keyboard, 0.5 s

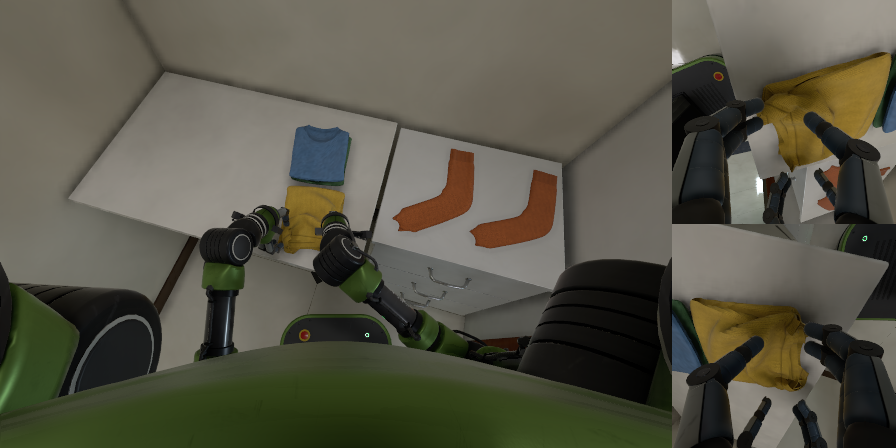R -9 721 279, -6 97 24, 1 25 -97, 44, tips 0 -31 145, 12 30 147, -12 30 147. L -149 722 293, 15 97 21, 40 -25 88, 43, tips 0 31 146, 12 -30 147, -12 -30 147. Base. Camera 1572, 0 91 41, 100 0 0

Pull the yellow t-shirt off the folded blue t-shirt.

R> a9 r6 w52 q1 j2 L> d25 r4 w48 k1 l2
